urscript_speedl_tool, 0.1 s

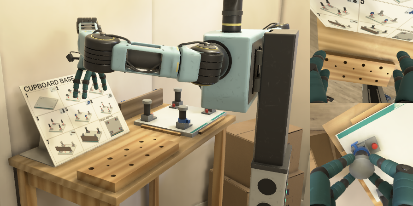R 273 429 1719, 0 100 0, -86 0 -51, 21, tips 19 -18 130, 19 20 130, -19 20 130, -19 -18 131. L -227 304 1252, 0 100 0, 40 0 92, 112, tips 19 66 131, 19 -66 131, -19 -66 131, -19 66 131. Base. Camera 512, 0 27 96, 100 0 0

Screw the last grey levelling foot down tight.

speedl(in_tool([0.000, 0.000, 0.000, 0.00, -0.01, 0.64]), a=5) # right
rq_move(241) # right
set_thumb([0.000, 0.000, 0.000]) # right
set_index([0.000, 0.000, 0.000]) # right
set_middle([0.000, 0.000, 0.000]) # right
set_ring([0.000, 0.000, 0.000]) # right
speedl(in_tool([0.000, 0.000, 0.000, 0.00, 0.00, 0.00]), a=5) # left
rq_move(0) # left
set_thumb([0.000, 0.000, 0.000]) # left
set_index([0.000, 0.000, 0.000]) # left
set_middle([0.000, 0.000, 0.000]) # left
set_ring([0.000, 0.000, 0.000]) # left
set_base([0.000, 0.000, 0.00])
